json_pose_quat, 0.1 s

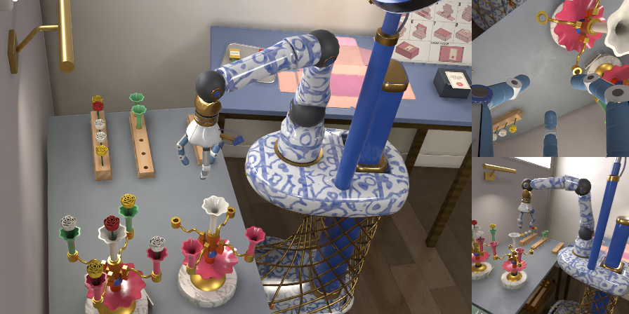R 393 300 356, 4 4 -100, 77 64 5, 60, tips 0 -38 147, 33 19 147, -33 19 147. Base. Camera 465 1489 1489, -10 -73 -68, -99 5 10
{"arm": {"position": [0.393, 0.300, 0.356], "rotation": [0.010, 0.423, 0.906, 0.024], "gripper": 0.060, "thumb": [0.000, -0.038, 0.147], "index": [0.033, 0.019, 0.147], "middle": [-0.033, 0.019, 0.147]}, "base": [0.000, 0.000, 0.000]}

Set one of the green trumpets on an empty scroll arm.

{"arm": {"position": [0.410, 0.252, 0.341], "rotation": [0.010, 0.423, 0.906, 0.021], "gripper": 0.061, "thumb": [0.000, -0.039, 0.147], "index": [0.034, 0.019, 0.147], "middle": [-0.033, 0.020, 0.147]}}
